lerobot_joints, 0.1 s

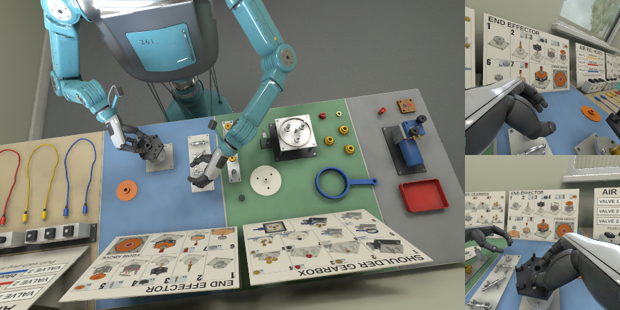R joints 18 32 -24 136 23 -72 75, 452 -111 953, 18 65 -74, 97 -25 1, 7, tips 17 32 124, 15 62 125, 7 45 62. L joints 52 31 -54 86 79 -36 35, 564 28 921, -16 -80 -58, -98 19 0, 32, tips 15 -24 124, 21 -70 125, 4 -70 125. Torso joints 302. Base. Camera 817 157 1734, -33 1 -94, 17 98 -5
{"right_j1.pos": 17.7, "right_j2.pos": 32.4, "right_j3.pos": -24.3, "right_j4.pos": 135.5, "right_j5.pos": 23.2, "right_j6.pos": -72.2, "right_j7.pos": 75.3, "right_grip.pos": 7, "right_thumb_x.pos": 16.6, "right_thumb_y.pos": 31.8, "right_thumb_z.pos": 124.1, "right_index_x.pos": 15.4, "right_index_y.pos": 62.5, "right_index_z.pos": 125.2, "right_middle_x.pos": 6.5, "right_middle_y.pos": 45.0, "right_middle_z.pos": 62.5, "left_j1.pos": 51.6, "left_j2.pos": 31.1, "left_j3.pos": -53.5, "left_j4.pos": 85.7, "left_j5.pos": 79.5, "left_j6.pos": -35.9, "left_j7.pos": 35.2, "left_grip.pos": 33, "left_thumb_x.pos": 15.0, "left_thumb_y.pos": -23.6, "left_thumb_z.pos": 124.2, "left_index_x.pos": 20.8, "left_index_y.pos": -70.0, "left_index_z.pos": 125.3, "left_middle_x.pos": 3.8, "left_middle_y.pos": -70.3, "left_middle_z.pos": 125.4, "t1.pos": 302.1, "forward.pos": 0.0, "left.pos": 0.0, "turn_left.pos": 0.0}

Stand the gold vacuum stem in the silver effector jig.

{"right_j1.pos": 17.7, "right_j2.pos": 32.7, "right_j3.pos": -24.3, "right_j4.pos": 135.4, "right_j5.pos": 23.6, "right_j6.pos": -71.6, "right_j7.pos": 74.8, "right_grip.pos": 0, "right_thumb_x.pos": 18.4, "right_thumb_y.pos": 45.0, "right_thumb_z.pos": 120.0, "right_index_x.pos": 18.1, "right_index_y.pos": 48.1, "right_index_z.pos": 120.6, "right_middle_x.pos": 6.5, "right_middle_y.pos": 45.1, "right_middle_z.pos": 62.9, "left_j1.pos": 51.7, "left_j2.pos": 31.1, "left_j3.pos": -53.5, "left_j4.pos": 85.7, "left_j5.pos": 79.4, "left_j6.pos": -35.9, "left_j7.pos": 35.2, "left_grip.pos": 32, "left_thumb_x.pos": 15.3, "left_thumb_y.pos": -24.2, "left_thumb_z.pos": 124.1, "left_index_x.pos": 20.8, "left_index_y.pos": -70.1, "left_index_z.pos": 125.2, "left_middle_x.pos": 3.8, "left_middle_y.pos": -70.5, "left_middle_z.pos": 125.6, "t1.pos": 302.1, "forward.pos": -0.1, "left.pos": 0.1, "turn_left.pos": 0.0}
